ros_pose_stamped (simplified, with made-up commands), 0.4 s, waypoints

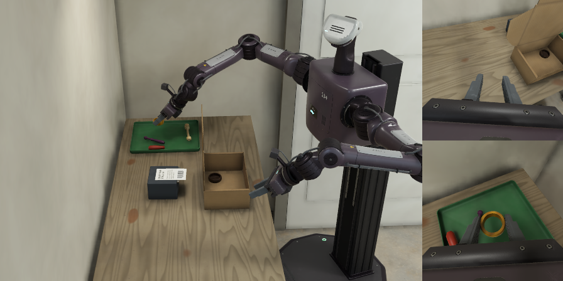R 633 -508 92, 55 -41 -73, -59 -81 1, 46. L 505 283 215, 57 -51 -64, -67 -74 0, 36. Base. Camera 1085 1585 1241, -27 -82 -51, -95 32 -1
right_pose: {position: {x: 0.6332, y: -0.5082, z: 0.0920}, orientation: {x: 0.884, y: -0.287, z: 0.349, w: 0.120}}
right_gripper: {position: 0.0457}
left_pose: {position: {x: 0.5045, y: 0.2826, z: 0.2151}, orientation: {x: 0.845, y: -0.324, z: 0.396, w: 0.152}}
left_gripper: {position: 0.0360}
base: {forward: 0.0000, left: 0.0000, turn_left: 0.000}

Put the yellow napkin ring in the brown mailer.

right_pose: {position: {x: 0.5347, y: -0.4052, z: 0.1256}, orientation: {x: 0.916, y: -0.255, z: 0.294, w: 0.098}}
right_gripper: {position: 0.0360}
left_pose: {position: {x: 0.5045, y: 0.2827, z: 0.2148}, orientation: {x: 0.846, y: -0.324, z: 0.396, w: 0.153}}
